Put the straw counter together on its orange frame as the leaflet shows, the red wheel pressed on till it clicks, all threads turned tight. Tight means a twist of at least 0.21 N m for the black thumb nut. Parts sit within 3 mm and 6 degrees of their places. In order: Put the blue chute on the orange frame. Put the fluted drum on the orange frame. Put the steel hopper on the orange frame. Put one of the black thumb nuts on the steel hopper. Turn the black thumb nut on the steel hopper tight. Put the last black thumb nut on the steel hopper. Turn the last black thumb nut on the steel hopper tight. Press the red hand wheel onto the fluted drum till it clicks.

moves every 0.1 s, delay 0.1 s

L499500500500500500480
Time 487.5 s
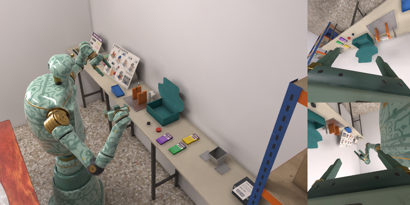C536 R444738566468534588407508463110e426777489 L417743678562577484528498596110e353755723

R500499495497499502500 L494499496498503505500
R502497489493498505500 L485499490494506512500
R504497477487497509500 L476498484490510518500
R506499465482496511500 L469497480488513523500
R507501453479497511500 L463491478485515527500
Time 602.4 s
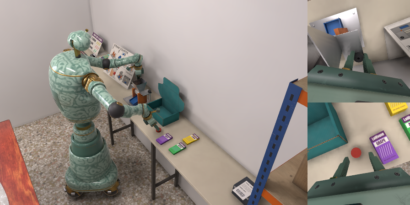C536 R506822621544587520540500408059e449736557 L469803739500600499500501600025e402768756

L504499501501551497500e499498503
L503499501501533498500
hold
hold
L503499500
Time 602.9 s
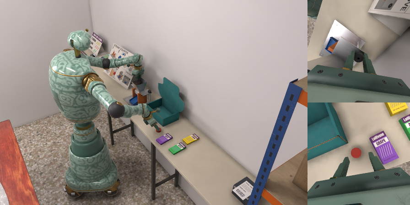C536 R507822621544587520540500408059e449736557 L469803739500600499556501583025e402768756

L503499500500500498512
hold
L503500500500499499500
hold
hold
hold
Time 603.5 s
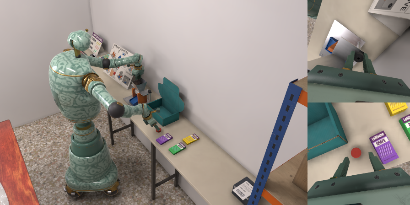C536 R507822621544587520540500408059e449736557 L469803739500600499556500583035e402768756

L501500499500496499500
L499499499499477499500
L499499500499457500500
L500499501499447501500
L500499500499445501500
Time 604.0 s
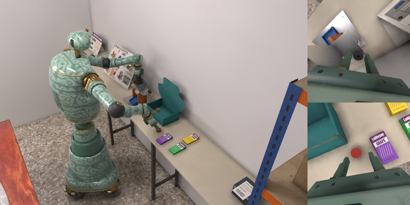C536 R507823621544588520540500408059e449736557 L470803739501600499518501598037e402767757

L499499500499444501500e500496505
L499499500499444500500
L500500500499445501500
L500499500499444501500
L499499500499444501500
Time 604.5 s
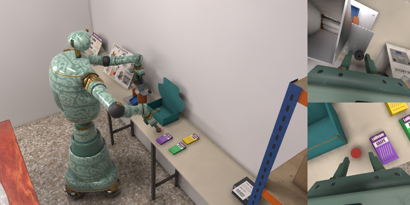C536 R507823621544588520540500408059e449736557 L470803739501600499427501568037e402764760

L499500500499444501500
L500500500499444501500e500494503
L500499500499444501500
L499499500499445501500
L499499500499444501500
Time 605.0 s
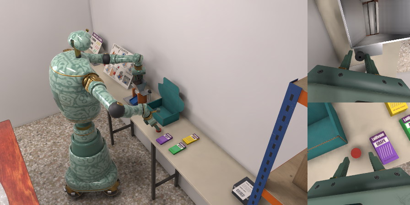C536 R507823621544588520540500408059e449736557 L470803739501600499403501474037e402760763

L500499500499444501500
L500499500499444501500
L500500500499445500500e500494503
L499500500499445500500
L499499500499444501500
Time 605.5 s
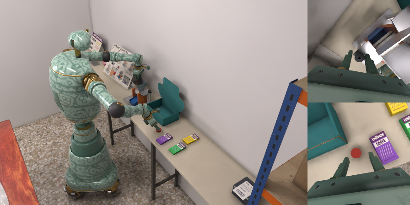C536 R507823621544588520540500408059e449736557 L470804739501600499470500405037e402756765

L499499500499444501500
L500499500499444501500
L500500499499444501500
L500499500499445500500
L499499500499445500500e500494503
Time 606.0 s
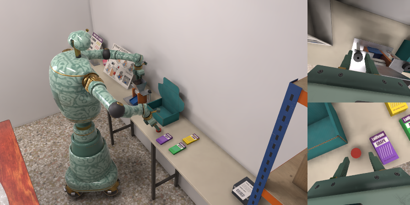C536 R507823621544588520540500408059e449736557 L470804739501600500565499424037e403750766

L499499500499445500500
L499500500499448501500
L500499500499466500500
hold
L499500500500498500500
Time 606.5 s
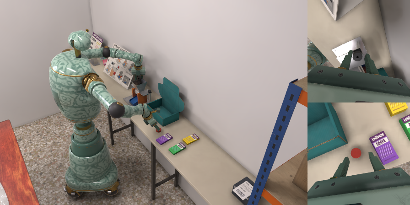C536 R507823621544588520540500408059e449736557 L470803739501600499600499494037e403747767

hold
hold
L498499499500500500477
L496499497500504500500
L498499498500523499500
L499499497500543500500
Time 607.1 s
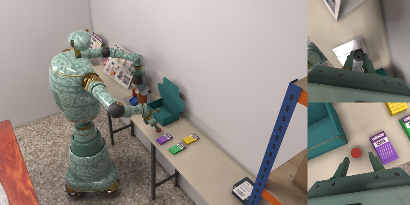C536 R507823621544588520540500408059e449736557 L469804739501600500600499492026e402747768

L498499498501554499500
L498499498501557499500
L498499498501557499500
L498499498500557500500
L498499498501557500500
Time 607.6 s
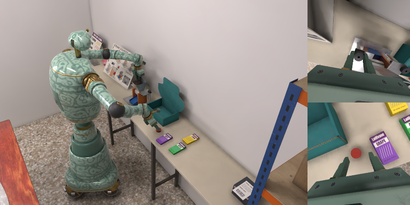C536 R507823621544588520540500408059e449736557 L469804739502600500557499418026e402751768

L498499498501557500500
L498499498501557500500e500513494
L498499498501557500500
L498499498501556499500
L498499498501556499500
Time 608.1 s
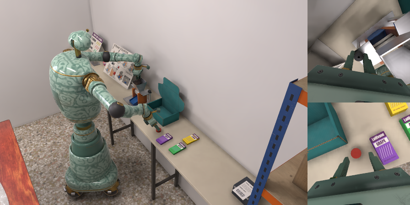C536 R507823621544588520540500408059e449736557 L469803739501600499461499408026e402757765

L498499498501557499500
L498499498501557499500
L498499499501557499500
L498499499501557499500
L498499499501556499500
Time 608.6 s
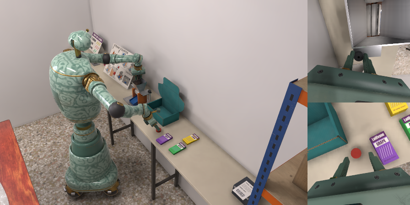C536 R507823621544588520540500408059e449736557 L469803738500600499403500474026e402760763

L499499498501557498500e499511493
L499499498501557498500
L499499498500556499500
L499499498500556499500
L499499498500557499500
